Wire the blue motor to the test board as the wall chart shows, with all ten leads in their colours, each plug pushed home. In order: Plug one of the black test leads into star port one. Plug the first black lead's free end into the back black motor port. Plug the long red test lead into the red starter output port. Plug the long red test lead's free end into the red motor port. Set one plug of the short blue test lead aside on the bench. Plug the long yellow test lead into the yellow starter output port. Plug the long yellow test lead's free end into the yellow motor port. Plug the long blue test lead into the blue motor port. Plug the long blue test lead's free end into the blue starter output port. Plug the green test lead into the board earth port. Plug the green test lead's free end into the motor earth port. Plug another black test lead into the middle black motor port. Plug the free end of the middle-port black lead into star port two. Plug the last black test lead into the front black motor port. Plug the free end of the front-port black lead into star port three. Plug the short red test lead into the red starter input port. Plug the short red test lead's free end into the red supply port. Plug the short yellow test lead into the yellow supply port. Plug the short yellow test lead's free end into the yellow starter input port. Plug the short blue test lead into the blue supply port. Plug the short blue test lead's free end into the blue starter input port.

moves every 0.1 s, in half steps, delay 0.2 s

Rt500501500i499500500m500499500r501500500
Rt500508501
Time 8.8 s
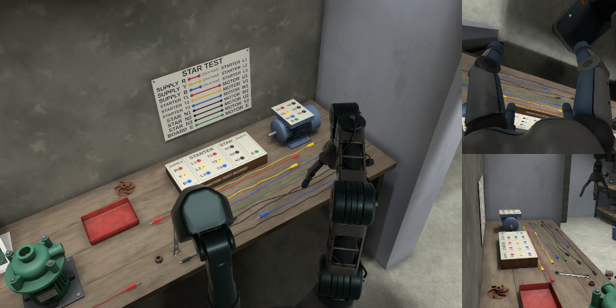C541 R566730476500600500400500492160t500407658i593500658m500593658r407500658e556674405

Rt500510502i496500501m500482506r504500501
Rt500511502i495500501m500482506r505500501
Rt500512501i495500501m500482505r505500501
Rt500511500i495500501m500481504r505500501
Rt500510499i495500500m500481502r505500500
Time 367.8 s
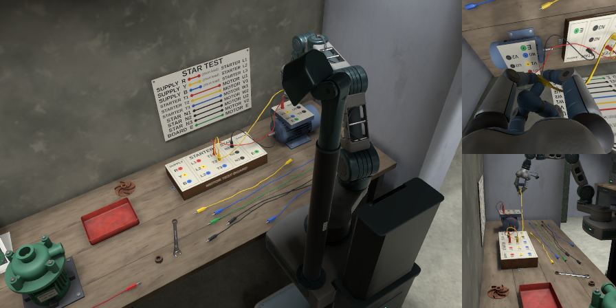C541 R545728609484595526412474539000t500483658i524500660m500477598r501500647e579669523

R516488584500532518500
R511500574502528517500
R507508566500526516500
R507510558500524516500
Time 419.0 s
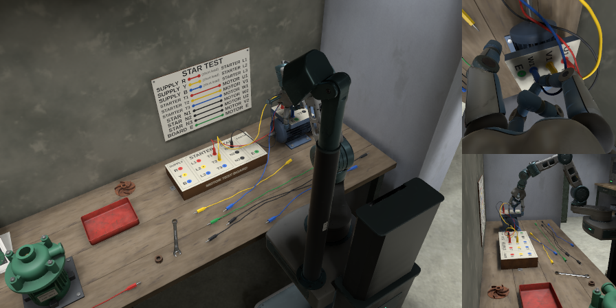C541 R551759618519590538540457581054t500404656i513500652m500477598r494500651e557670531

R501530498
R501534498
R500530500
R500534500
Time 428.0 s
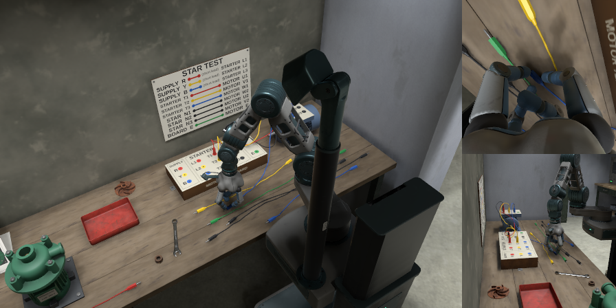C541 R478801521495600495571507571000t500465657i520500658m500477598r480500657e517673513

R500512500
R500510500t500501500
hold
Rt500500501
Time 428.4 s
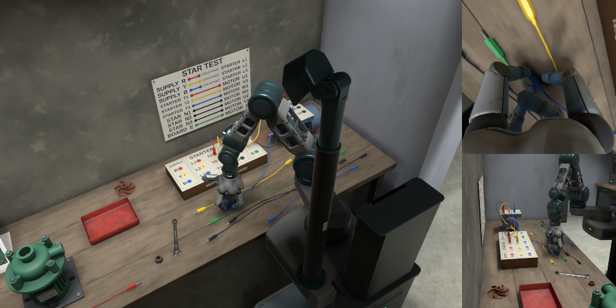C541 R478804521494600495570508571000t500466657i520500658m500477598r480500657e514675514

Rt500499502
Rt500498503
Rt500497503
Rt500496502
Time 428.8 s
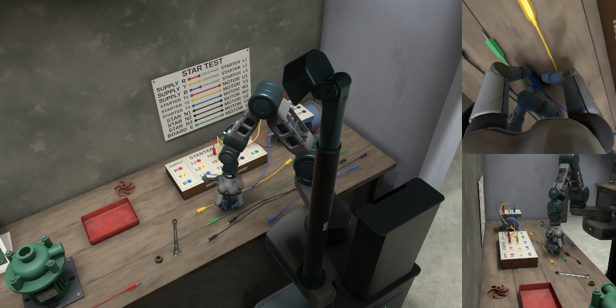C541 R478804521494600494570509571000t500466657i520500658m500477598r480500657e514675515

Rt500492501i496500500r507500500
Rt500489500r513500494
Rt500489499r515500492
Rt500495498i498500500r515500491
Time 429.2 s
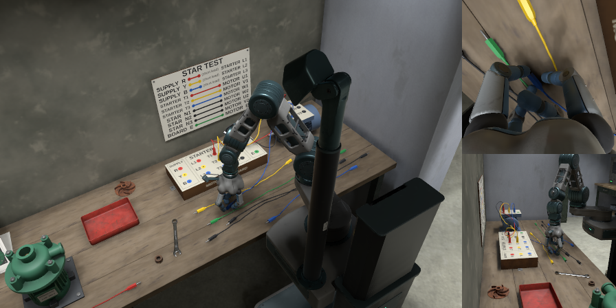C541 R478804521494600494570509571000t500462659i518500658m500477598r483500657e515675515

Rt500504499i498500501r515500491
Rt500507500i496500500r514500491
Rt500507501i494500500r514500491
Ri493500498
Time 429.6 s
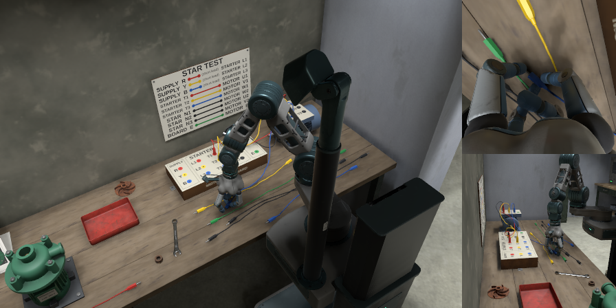C541 R478804521494600495571508571001t500457658i518500658m500477598r492500652e514675514

Rt500503500i491500497
Rt500503500i489500496
Rt500503499i488500494
Rt500503499
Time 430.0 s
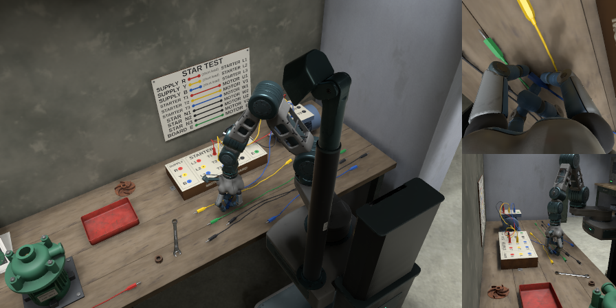C541 R478804521494600496571507571000t500462658i517500659m500477598r492500652e514675514

hold
R500506500t500502499i488500494
R502490501
R502472501
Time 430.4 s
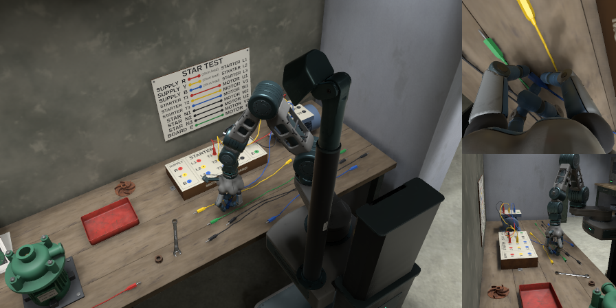C541 R478804521494600495571507571000t500463658i518500659m500477598r492500652e514675514

R500458500498498499500t500498501i495500497
R500458500t500496501i493500496
R499474502498500499500t500495502i489500494
Rt500496502i484500493r510500493
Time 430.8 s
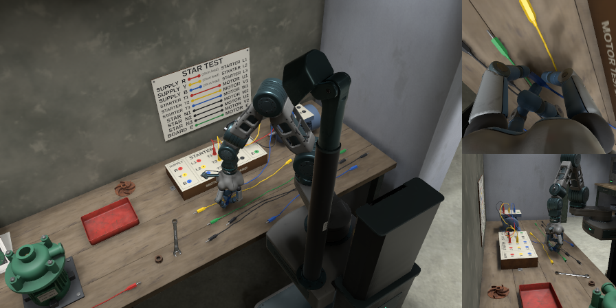C541 R478798521495600495570508571000t500463658i521500659m500477598r495500650e518672513

Rt500499501i484500492r511500492
Rt500503499
Rt500516498i492500498r512500492
Rt500512502i488500496r514500489
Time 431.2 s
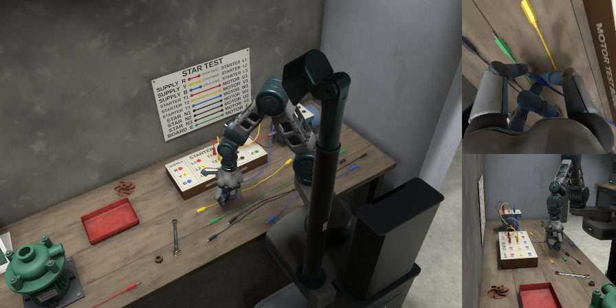C541 R478795521495600494570508571000t500459660i521500659m500477598r497500649e520671513

Rt500504504i486500495
Rt500501503i483500493r509500493
Rr508500494
Rt500502500r507500495
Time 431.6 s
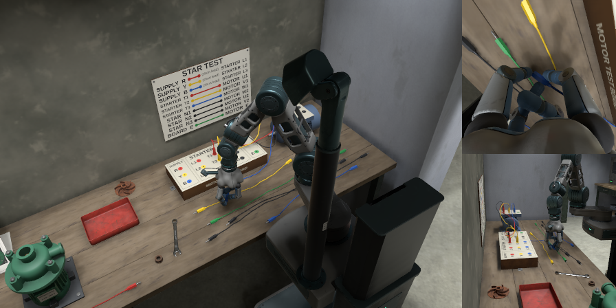C541 R478795521495600494570508571000t500468662i523500661m500477598r501500646e520671513

Ri484500493
hold
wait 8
Rt500487498
Rt500490497
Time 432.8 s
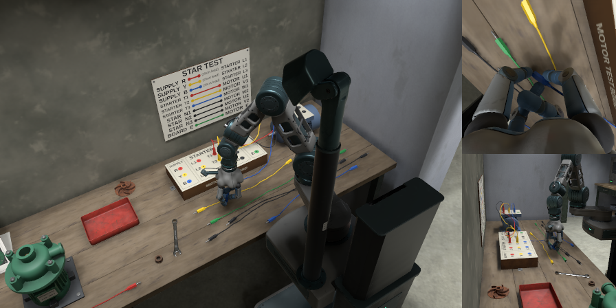C541 R478795521495600494570508571000t500469663i523500661m500477598r501500646e520671513

Rt500491496
Rt500490499
Rt500494502
hold
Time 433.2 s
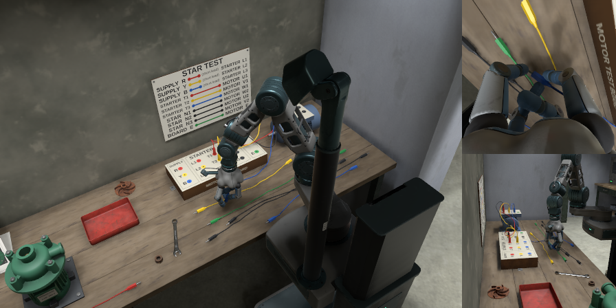C541 R478795521495600494570508571000t500459660i523500661m500477598r501500646e520671513

hold
hold
hold
Rt500520496r511500490
Rt500520499r513500489
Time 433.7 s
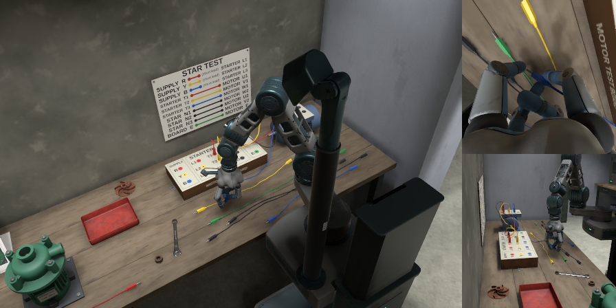C541 R478795521495600494570508571005t500453662i523500661m500477598r501500646e520671513

Rt500519498
Rt500516498r511500491
Rt500518496
Rt500519495r509500493
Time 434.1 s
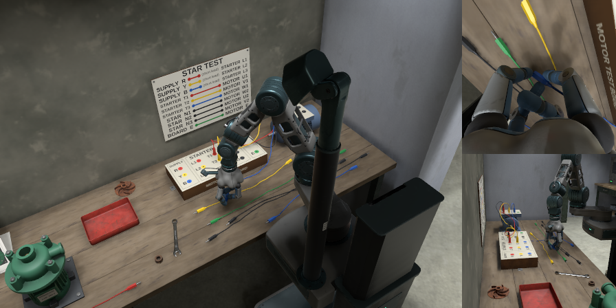C541 R478795521495600494570508571000t500471661i523500661m500477598r502500645e520671513

Rt500521492i482500492r507500495
hold
hold
Rt500492502
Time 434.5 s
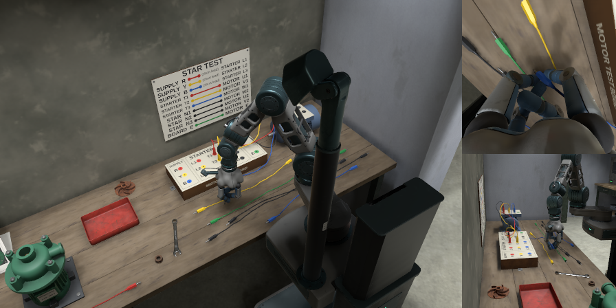C541 R478795521495600494570508571000t500490656i526500661m500477598r506500642e520671513

Rt500486503
Rt500484503
Rt500483503
Rt500491502
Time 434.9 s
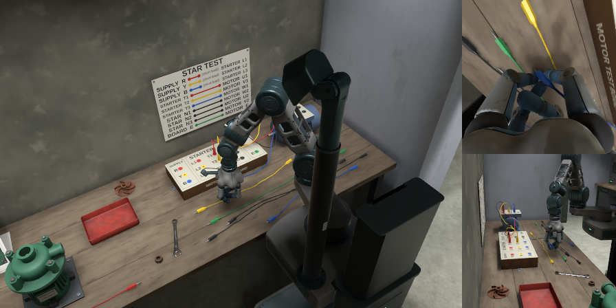C541 R478795521495600494570508571000t500482658i526500661m500477598r506500642e520671513

Rt500504500r506500495
R500500500500502500500
R504502501497508503500
R507506501496516507500
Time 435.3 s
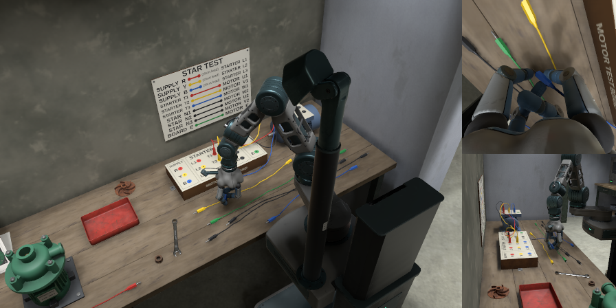C541 R478795521495600494570508571000t500474660i525500661m500477598r505500642e520671513

R514510502495524512500
R517514501493530515500
R517514501490532515500
R514516502490530515500
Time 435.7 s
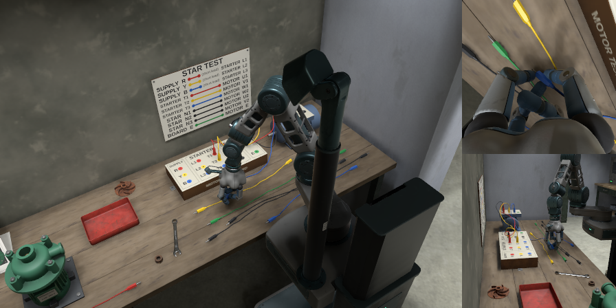C541 R480797521488599492579514560000t500477659i525500661m500477598r505500642e522671514

R508516496490526512500e516512518
R501516493491520511500e511514515
R495514491495510506500e496512507
R489512488499504502500e486508498
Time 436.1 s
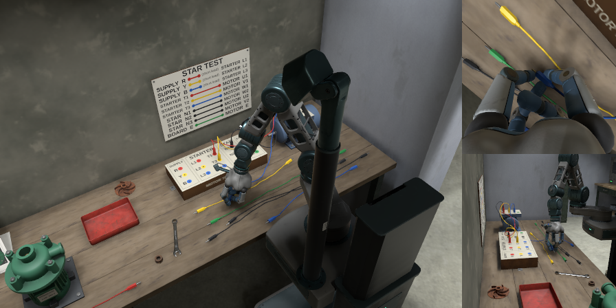C541 R482801521477597489587526541000t500477659i525500661m500477598r505500642e526672518

R483510489
R488508490
R494504495
Rt500511497
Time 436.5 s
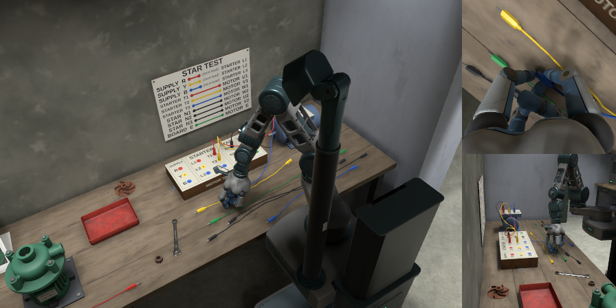C541 R479803519475596489588528538000t500477659i525500661m500477598r505500642e524674518

Rt500517494
Rt500520492
Rt500517493
Rt500496498i499500498r492500507
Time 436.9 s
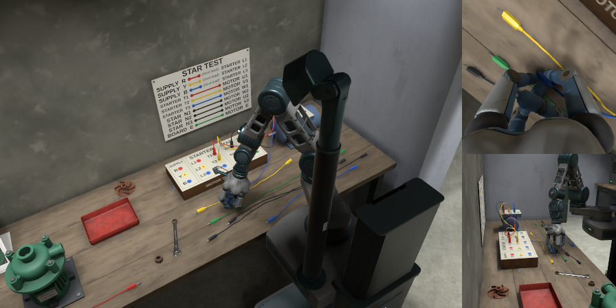C541 R479803518474596489588528538000t500488656i525500661m500477598r506500642e523674518

Rt500490498i502500498r486500510
Rt500490498i503500498r486500510
Rt500489498i500500498r485500509
Rt500483502i496500497r488500505
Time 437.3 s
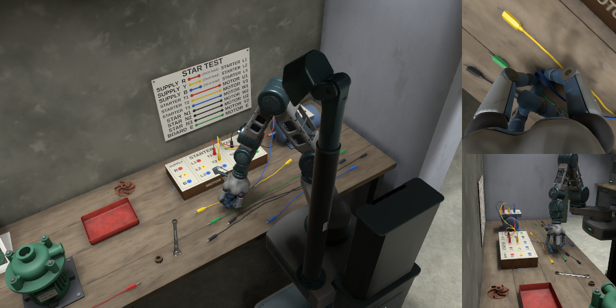C541 R479803518475596489588528538000t500483654i527500660m500477598r499500647e523674518

Rt500487503i494500497r490500503
Rt500493503i495500499r490500502
Rt500499501
hold
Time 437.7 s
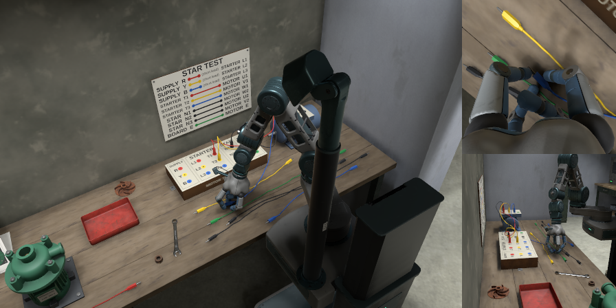C541 R479803518475596489588528538000t500467656i524500657m500477598r484500654e522674518

hold
hold
hold
hold
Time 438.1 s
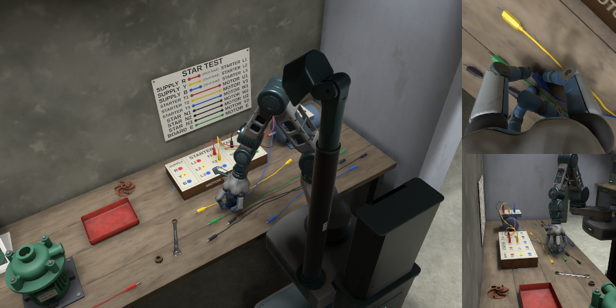C541 R479803518475596489588528538000t500467656i522500657m500477598r479500655e522674518

hold
R500498500501498498500
R500488500506492492500
R498478499510484485500
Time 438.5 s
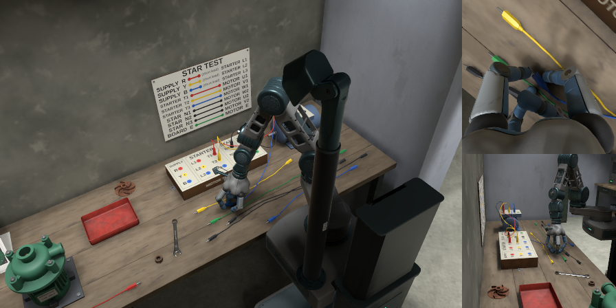C541 R479803518475596489588528538000t500467656i522500657m500477598r479500655e522674518

R498472499513482482500
R501470498513480482500
R510464498511480481500t500499500r500500501
R520460498511482481500t500499501r499500502
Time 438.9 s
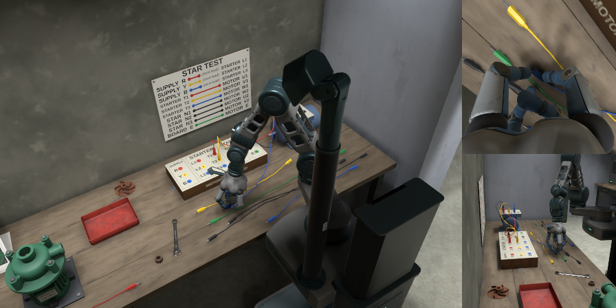C541 R479799518486599494586516549000t500467656i522500657m500477598r479500655e523672514

R521464497508484484500t500499501
R517476498505490488500
R508488499r500500501
hold
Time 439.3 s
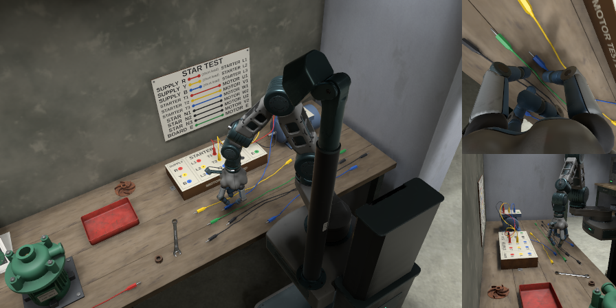C541 R483791518498600499580502561000t500466657i522500657m500477598r478500657e526668508

R500500500501500498500
hold
R500500500
hold
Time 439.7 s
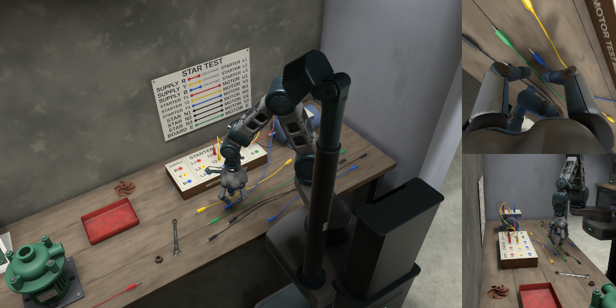C541 R484790518500600500579500561000t500466657i522500657m500477598r478500657e527668508

hold
Ri498500500r502500500
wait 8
R488514505497500503500
R475528508495502506500
R468542510494504508500
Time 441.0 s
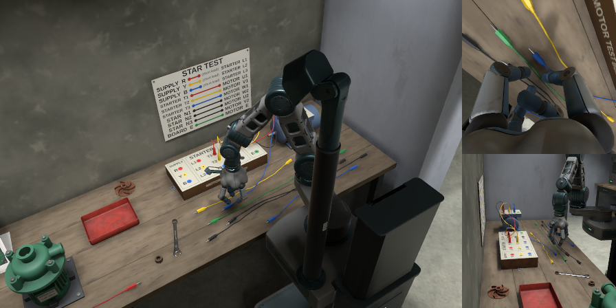C541 R484790518500600500579500561000t500466657i520500657m500477598r480500657e526668508

R470548508495504509500
R482542506496504507500
R493530502
R500518500
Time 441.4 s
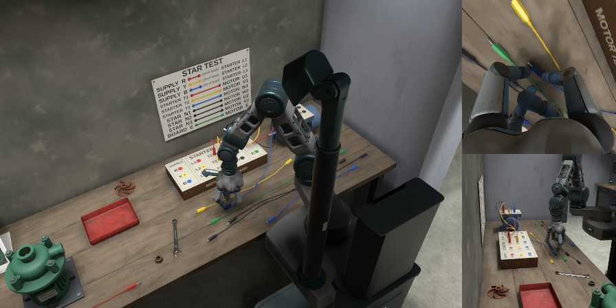C541 R478798520495600496580506559000t500466657i520500657m500477598r480500657e518672512

R500512500
R500510500
R500510500t500499500
hold
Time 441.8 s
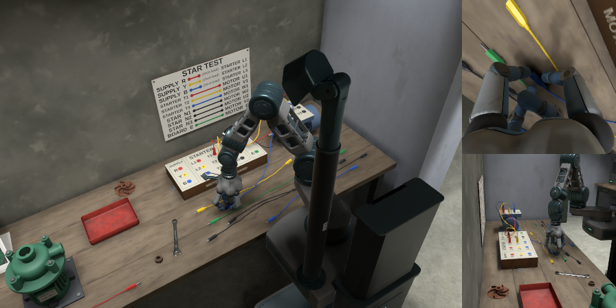C541 R477803520494600496581508558000t500466657i520500657m500477598r480500657e515675513

R502506501t500497501
Rt500496502
hold
Rt500497502
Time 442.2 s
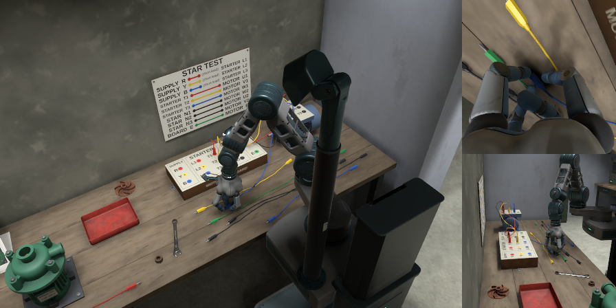C541 R477804520493600495581509559000t500465657i520500657m500477598r480500657e514675514

Rt500499502
Rt500501501
Rt500500501i494500500r507500500
Ri493500500r514500494
Rt500500499i493500500
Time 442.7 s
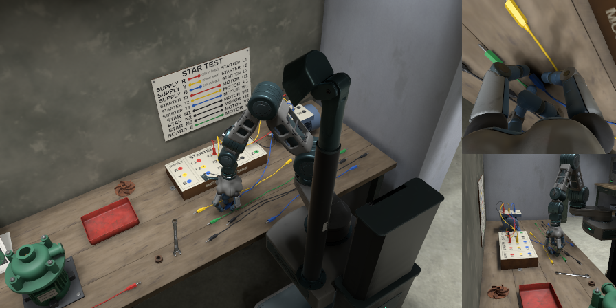C541 R477804520493600495581508558000t500463660i520500657m500477598r480500657e514675514

Ri493500500
Rt500499498
hold
Rt500499500i495500497
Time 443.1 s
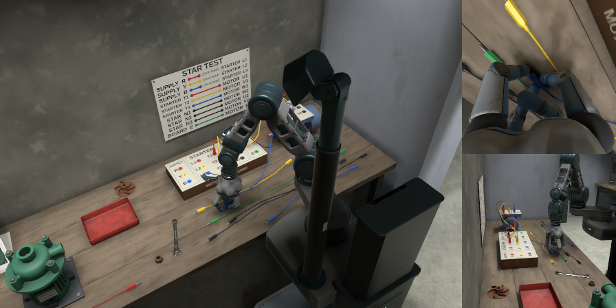C541 R477804520493600496581508558000t500462659i515500659m500477598r487500655e514675514

Rt500500501i498500497r507500497
Ri502500499
Ri503500499
Ri501500498
